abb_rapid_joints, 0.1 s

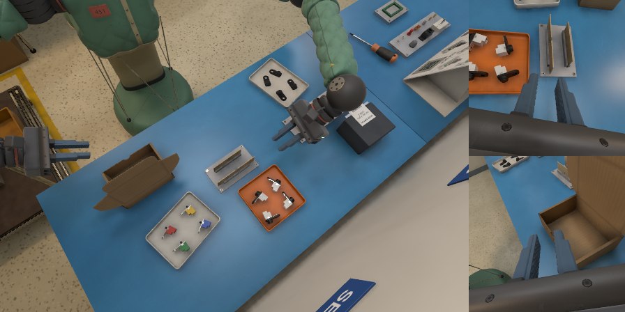R joints 91 66 -76 112 -48 54 -42, 727 -214 1053, 15 85 -50, 99 -17 0, 20. L joints 96 47 -83 75 -50 80 -62, 920 264 1023, -1 -71 -71, -100 2 0, 24. Torso joints 481. Base. Camera 1123 -2 1692, -31 19 -93, 45 89 3
T_ROB_R: MoveAbsJ [91.2,65.5,-76.5,111.6,-48.2,53.6,-42.0], vmax, fine, tool0;
T_ROB_R: g_MoveTo 20.3;
T_ROB_L: MoveAbsJ [95.6,46.8,-82.7,74.9,-49.7,79.7,-62.3], vmax, fine, tool0;
T_ROB_L: g_MoveTo 24.1;
Set_torso [481.1];
Set_base [0.0,0.0,0.0];

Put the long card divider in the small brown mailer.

Set_base [6.5,-57.4,2.6];
